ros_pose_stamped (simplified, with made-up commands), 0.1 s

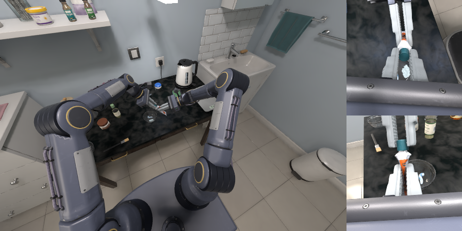R 535 -170 133, 22 92 -33, 97 -23 0, 7. L 544 -137 172, -11 -52 -85, -91 39 -12, 16. Camera 42 -33 705, 56 -26 -79, -43 -90 0
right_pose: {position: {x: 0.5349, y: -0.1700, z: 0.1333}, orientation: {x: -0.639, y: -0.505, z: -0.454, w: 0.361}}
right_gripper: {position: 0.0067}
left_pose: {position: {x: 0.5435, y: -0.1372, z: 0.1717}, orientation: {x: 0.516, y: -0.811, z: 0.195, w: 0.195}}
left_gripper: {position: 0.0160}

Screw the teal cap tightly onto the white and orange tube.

right_pose: {position: {x: 0.5350, y: -0.1700, z: 0.1334}, orientation: {x: -0.639, y: -0.505, z: -0.454, w: 0.361}}
right_gripper: {position: 0.0082}
left_pose: {position: {x: 0.5444, y: -0.1380, z: 0.1708}, orientation: {x: 0.318, y: -0.906, z: 0.241, w: 0.141}}
left_gripper: {position: 0.0091}
